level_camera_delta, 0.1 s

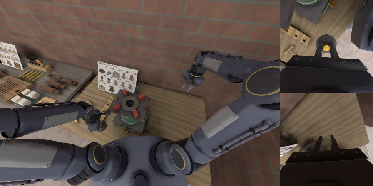R 315 485 403, 1 100 0, 66 -1 -75, 26. L -256 609 193, -1 100 1, 19 1 -98, 23. Base. Camera 1592, 0 80 60, 100 0 0

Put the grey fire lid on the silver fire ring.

R500500500 L538449501500500499478 B500500500
